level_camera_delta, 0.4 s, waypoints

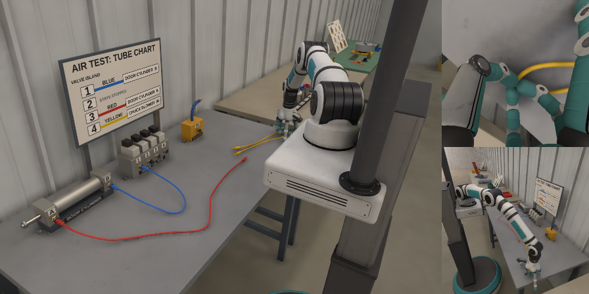R 351 764 1528, 0 100 0, -88 0 47, 3, tips 0 -8 132, 96 -29 142, 6 7 132, -10 7 132, -100 -32 140. Base. Camera 771, 1 49 87, 100 -3 0

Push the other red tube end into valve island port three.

R500472500500499500514t500490501i517493488m504508501r500508500l486495488 B500500500
